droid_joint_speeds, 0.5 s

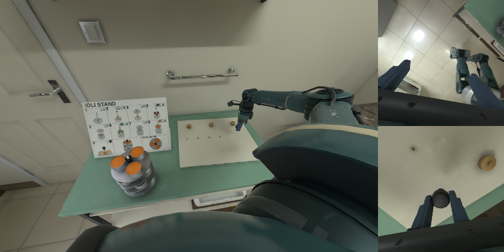R joints 70 78 -92 65 -84 68 -50, 398 -617 90, 1 0 -100, 59 -81 1, 30. L joints 22 135 0 107 138 -100 12, 277 401 502, 0 0 -100, 0 -100 0, 110. Torso joints 419. Base. Head -34 41. Camera 99 -48 595, 62 -42 -66, -56 -83 0

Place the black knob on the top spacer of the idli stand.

[0.11, 0.05, 0.10, 0.76, -0.26, 0.20, 0.26, 1.00, 0.00, 0.00, 0.00, 0.00, 0.00, 0.00, 0.00, 0.00, 0.000, 0.000, 0.000, 0.000, 0.00, 0.00]
